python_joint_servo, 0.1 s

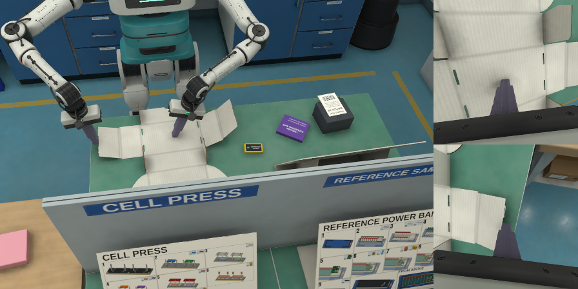R joints 75 54 -88 91 87 -76 36, 487 -286 40, 0 12 -99, 0 -99 -12, 0. L joints 73 25 -92 85 86 -62 57, 485 17 15, 1 -35 -94, 0 -94 35, 0. Torso joints 398. Base. Camera 1465 -45 1272, -58 14 -81, 19 98 3
right.servo_j([1.311, 0.944, -1.541, 1.586, 1.512, -1.319, 0.631])
right.gripper.move(0.000)
left.servo_j([1.268, 0.441, -1.601, 1.477, 1.501, -1.080, 1.003])
left.gripper.move(0.000)
torso.move(0.398)
base.move(0.000, 0.000, 0.000)

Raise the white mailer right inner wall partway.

right.servo_j([1.253, 1.001, -1.469, 1.533, 1.701, -1.244, 0.455])
left.servo_j([1.253, 0.433, -1.609, 1.458, 1.495, -1.069, 0.994])
torso.move(0.396)
